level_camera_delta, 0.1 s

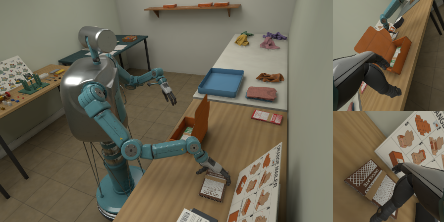R 148 886 699, -6 100 -4, 91 4 -41, 96, tips 15 -30 112, 21 123 113, 4 124 114. L -45 769 1274, 20 98 -8, -49 17 86, 74, tips 15 -2 125, 21 -91 125, 4 -91 125. Base. Camera 1686, -5 55 83, 100 9 0

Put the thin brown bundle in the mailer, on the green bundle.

R500532502500500500500t500499499i500500500 L500500500500500500501t501500500i500500500m500500500 B500500500
